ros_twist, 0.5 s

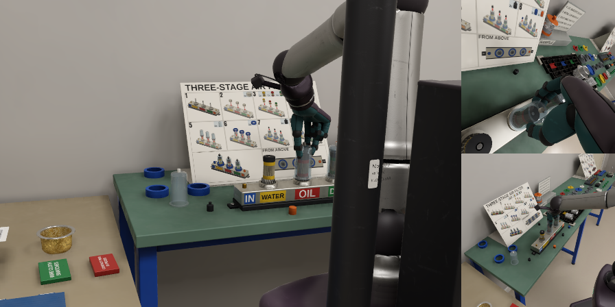R 521 -151 128, 0 0 -100, 50 -87 0, 32, tips 15 23 124, 24 71 125, 6 70 125, -10 42 56, -22 42 51. Base. Camera -508 519 409, 88 -41 -23, -41 -91 2

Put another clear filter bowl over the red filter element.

twist: {linear: {x: 0.000, y: 0.000, z: -0.002}, angular: {x: 0.00, y: 0.00, z: 0.05}}
gripper: {position: 0.018}
thumb: {thumb_x: -0.004, thumb_y: -0.025, thumb_z: 0.007}
index: {index_x: 0.002, index_y: 0.014, index_z: 0.002}
middle: {middle_x: 0.000, middle_y: 0.012, middle_z: 0.003}
ring: {ring_x: -0.001, ring_y: 0.002, ring_z: -0.001}
little: {little_x: 0.000, little_y: 0.000, little_z: 0.000}
cmd_vel: {linear: {x: 0.000, y: 0.000}, angular: {z: 0.000}}
